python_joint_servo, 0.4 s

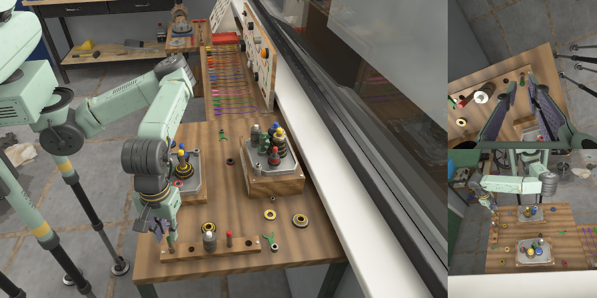R joints -13 108 80 116 70 91 10, 506 -316 103, 0 0 -100, -91 42 0, 22. Torso joints 618. Base. Camera 602 -745 708, 9 76 -65, 99 -15 -3
arm.servo_j([-0.218, 1.885, 1.403, 2.021, 1.219, 1.581, 0.173])
arm.gripper.move(0.022)
torso.move(0.618)
base.move(0.000, 0.000, 0.000)

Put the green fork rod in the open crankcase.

arm.servo_j([-0.215, 1.858, 1.450, 2.044, 1.263, 1.546, 0.162])
